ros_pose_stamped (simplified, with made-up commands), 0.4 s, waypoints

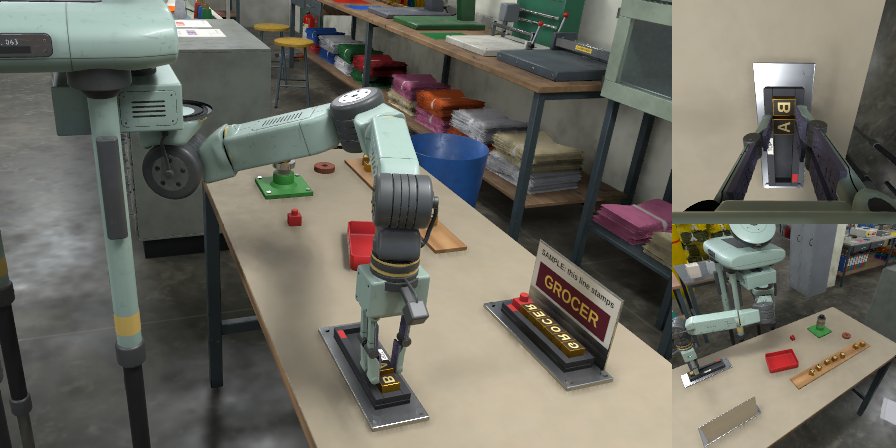R 432 -519 56, 0 0 -100, -100 2 0, 28. Base. Camera 88 -1181 612, 33 84 -42, 94 -34 5
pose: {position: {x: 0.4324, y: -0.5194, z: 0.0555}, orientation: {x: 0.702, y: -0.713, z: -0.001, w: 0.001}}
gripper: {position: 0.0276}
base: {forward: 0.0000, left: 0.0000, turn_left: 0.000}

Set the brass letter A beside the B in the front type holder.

pose: {position: {x: 0.4331, y: -0.5192, z: 0.0733}, orientation: {x: 0.701, y: -0.713, z: -0.002, w: 0.002}}
gripper: {position: 0.0188}
